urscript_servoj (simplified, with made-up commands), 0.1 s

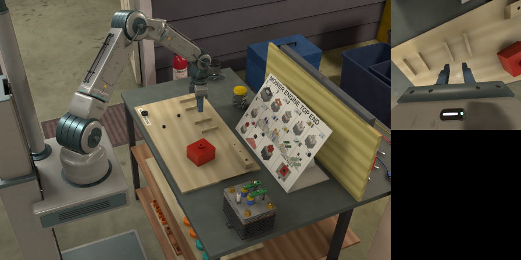R joints -41 47 -22 90 22 46 25, 571 252 823, 1 0 -100, -26 -97 0, 30. Torso joints 478. Base. Camera -26 -1170 1926, 29 73 -62, 93 -38 0
servoj([-0.7194, 0.8247, -0.3853, 1.5773, 0.3842, 0.8110, 0.4450])
rq_move(185)
set_torso([0.478])
set_base([0.000, 0.000, 0.0000])

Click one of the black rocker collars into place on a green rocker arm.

servoj([-0.8296, 0.8582, -0.3891, 1.5766, 0.4185, 0.7914, 0.5054])
set_base([0.000, 0.000, 0.0002])
